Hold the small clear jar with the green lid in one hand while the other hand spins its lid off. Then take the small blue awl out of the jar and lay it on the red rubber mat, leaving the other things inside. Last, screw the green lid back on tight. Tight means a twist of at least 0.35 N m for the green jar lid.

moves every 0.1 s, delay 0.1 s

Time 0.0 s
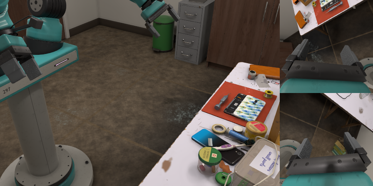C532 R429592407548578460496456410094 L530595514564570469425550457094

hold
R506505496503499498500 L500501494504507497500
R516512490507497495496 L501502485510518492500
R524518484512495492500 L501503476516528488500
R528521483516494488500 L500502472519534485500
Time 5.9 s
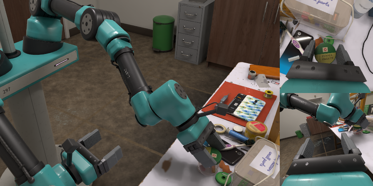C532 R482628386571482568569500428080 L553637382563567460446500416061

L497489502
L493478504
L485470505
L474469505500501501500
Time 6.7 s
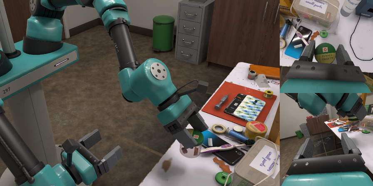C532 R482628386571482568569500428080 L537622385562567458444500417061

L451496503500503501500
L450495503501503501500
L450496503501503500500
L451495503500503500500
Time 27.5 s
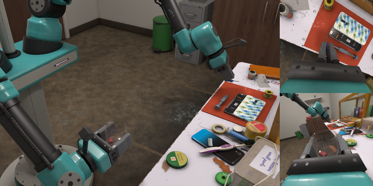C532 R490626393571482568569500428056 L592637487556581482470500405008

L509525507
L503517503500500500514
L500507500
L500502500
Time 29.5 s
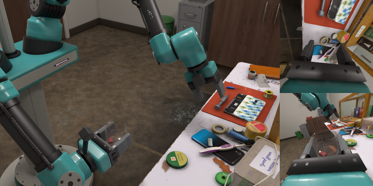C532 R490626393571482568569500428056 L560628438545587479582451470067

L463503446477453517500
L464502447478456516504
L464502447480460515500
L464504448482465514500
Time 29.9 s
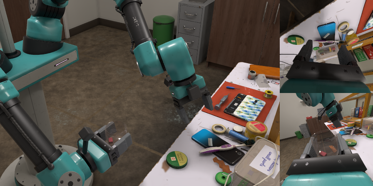C532 R490626393571482568569500428056 L544629415537590477586476545075

L468513453487473511500
L473522459491481508500
L481524471495490504500
L487519480
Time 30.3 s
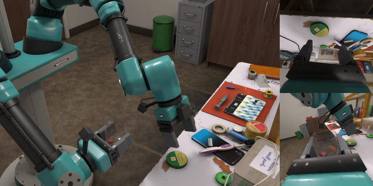C532 R490626393571482568569500428056 L531635395533591473565499576075

L495510491
hold
hold
L504511496
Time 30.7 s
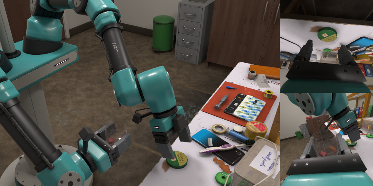C532 R490626393571482568569500428056 L529639392533591473565499576075

L508521492
L508524493
L507518495
L503511497
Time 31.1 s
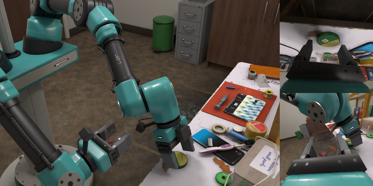C532 R490626393571482568569500428056 L532647389533591473565499576075

hold
hold
L500501500500500500460
L500500500500500500460
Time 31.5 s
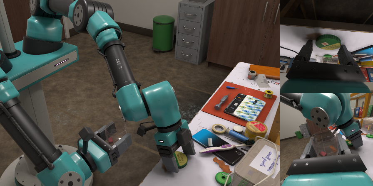C532 R490626393571482568569500428056 L532649389533591473565499576075

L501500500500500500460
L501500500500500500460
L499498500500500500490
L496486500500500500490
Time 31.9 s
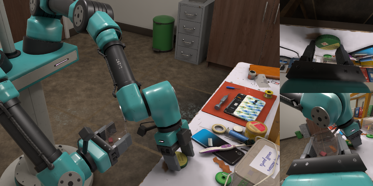C532 R490626393571482568569500428056 L532649389532591473565500576060

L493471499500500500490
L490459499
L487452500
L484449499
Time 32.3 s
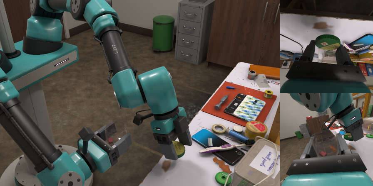C532 R490626393571482568569500428056 L529635388533590473565500576061

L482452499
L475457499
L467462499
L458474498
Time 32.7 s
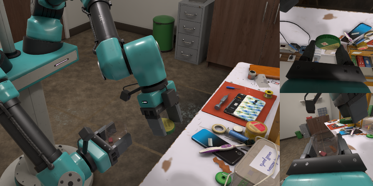C532 R490626393571482568569500428056 L519615388533590473565500576061

L452486498
L448495498
L451500498
L463506498
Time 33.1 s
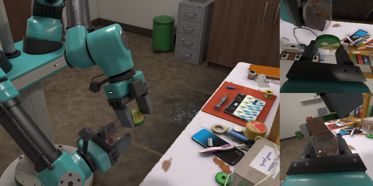C532 R490626393571482568569500428056 L498609387533591473565499576060

L478511499
L491509500
L497503500
hold
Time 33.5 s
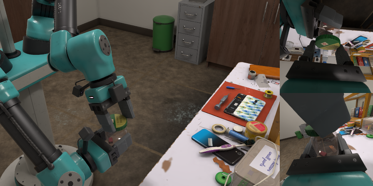C532 R490626393571482568569500428056 L489612387532591473565500576060

hold
L500506501
L500512502
L501512501
L500509500
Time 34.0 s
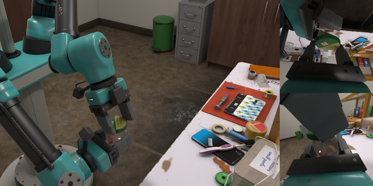C532 R490626393571482568569500428056 L489615387532591473565500576060

L500505500
hold
hold
L500501500500500500514
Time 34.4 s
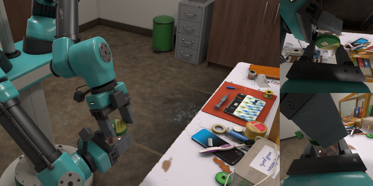C532 R490627393571482568569500428056 L489617387532591473565500576060

hold
hold
hold
L500498501502499503500
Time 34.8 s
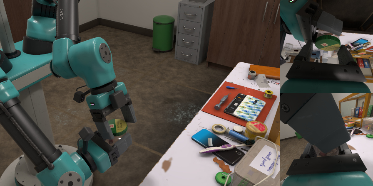C532 R490626393571482568569500428056 L489617387532591473565499576074

L499495502507498509500
L496496504512497514500
L494500505515496518500
L493504504514496519500
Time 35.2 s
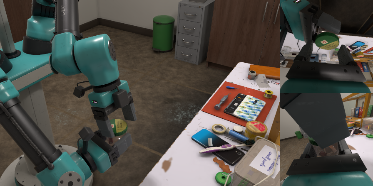C532 R490626393571482568569500428056 L489616388522596482563500578074

L494506503511497515500
L497505502508498509500
L499503501504499504500
hold
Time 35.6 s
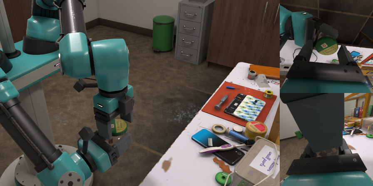C532 R490626393571482568569500428056 L487618390501600499559500581074

hold
hold
L500501500500500500494
L500502500500500500460
L500501500500500500460
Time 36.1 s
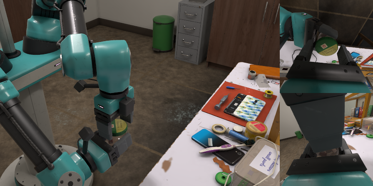C532 R490626393571482568569500428056 L486618390500600500559500581068

L500500500500500500460
L500500500500500500490
L500501500500501500490
L500501500500508500490
L500501500500516500500
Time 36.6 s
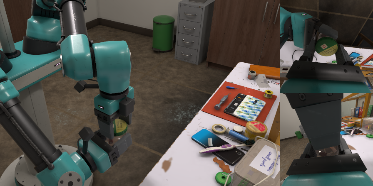C532 R490626393571482568569500428056 L487619390500600500559500580061

L500501500500528500500
L500501500500538500500
L500501500500545500500
L500501500500549501500
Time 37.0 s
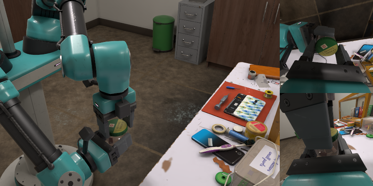C532 R490627393571483568569500428056 L486619390500600500586499552061

L500501500500550501500
L500501500500550501500
L500501500500551501500
L500501500500551501500
